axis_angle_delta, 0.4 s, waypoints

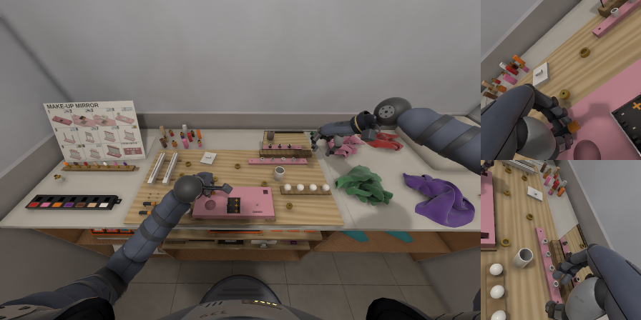R 560 -306 1033, 0 0 -100, 64 77 0, 31, tips 16 23 125, 24 69 126, 6 70 125, -10 40 66, -21 39 60. L 463 123 893, 1 1 -100, -100 2 -1, 9, tips 15 -34 124, 24 -58 125, 7 -58 125, -10 -42 56, -22 -41 51. Base. Head 0 48. Camera 129 0 1455, 67 0 -74, 0 -100 0

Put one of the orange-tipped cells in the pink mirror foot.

right position: -0.1 0.0 0.1; gripper: 3.2; thumb: 0.0 0.0 0.0; index: 0.0 0.0 0.0; middle: 0.0 0.0 0.0; ring: 0.0 0.0 -0.1; little: 0.0 0.0 0.0
left position: -1.0 -8.6 -0.8; rotation: -0.17 0.97 -0.14 0.6; gripper: 0.0; thumb: 0.1 -0.9 -0.3; index: -0.1 0.5 -0.2; middle: -0.1 0.6 -0.2; ring: 0.0 -0.2 -0.1; little: 0.1 0.1 0.1
base: 0.0 0.0 0.0
